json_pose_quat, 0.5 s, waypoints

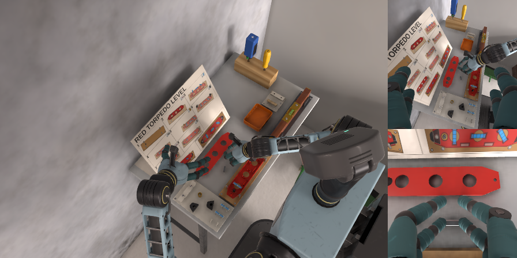R 408 -159 835, 51 1 -86, -1 -100 -1, 14, tips 19 -15 131, 19 15 131, -19 17 131, -19 -17 131. L 435 83 1181, 17 -76 -63, -96 -28 9, 112, tips 19 66 131, 19 -66 131, -19 -66 131, -19 66 131. Base. Camera 114 412 2204, 31 -37 -88, -80 -60 -3
{"right": {"position": [0.408, -0.159, 0.835], "rotation": [0.004, -0.964, 0.004, -0.266], "gripper": 0.014, "thumb": [0.019, -0.015, 0.131], "index": [0.019, 0.015, 0.131], "middle": [-0.019, 0.017, 0.131], "ring": [-0.019, -0.017, 0.131]}, "left": {"position": [0.435, 0.083, 1.181], "rotation": [0.288, 0.734, -0.526, 0.319], "gripper": 0.112, "thumb": [0.019, 0.066, 0.131], "index": [0.019, -0.066, 0.131], "middle": [-0.019, -0.066, 0.131], "ring": [-0.019, 0.066, 0.131]}, "base": [0.000, 0.000, 0.000]}

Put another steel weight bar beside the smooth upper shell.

{"right": {"position": [0.408, -0.159, 0.828], "rotation": [0.003, -0.964, 0.008, -0.266], "gripper": 0.017, "thumb": [0.019, -0.018, 0.131], "index": [0.019, 0.018, 0.131], "middle": [-0.019, 0.009, 0.128], "ring": [-0.019, -0.008, 0.128]}}
